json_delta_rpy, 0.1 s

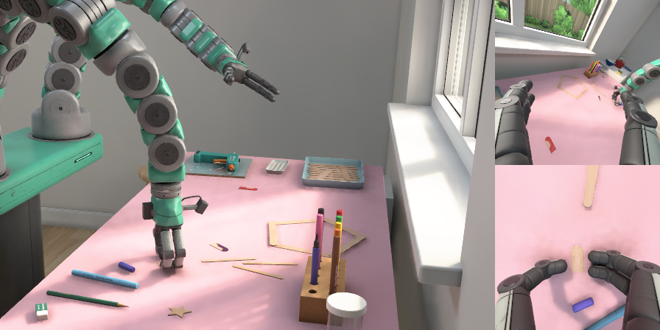R 547 -295 -1, 0 0 -100, 58 -82 0, 27, tips 0 -22 129, 12 22 130, -12 22 130. L 592 257 280, 63 -74 -26, -65 -68 35, 126, tips 0 75 145, 12 -74 147, -12 -74 147. Camera 956 -1428 545, -21 94 -27, 97 22 3

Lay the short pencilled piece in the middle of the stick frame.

{"right": {"grip": 0.15, "index": {"index_x": 0.0, "index_y": -2.3, "index_z": -0.7}, "middle": {"middle_x": 0.0, "middle_y": -1.2, "middle_z": 0.1}}}
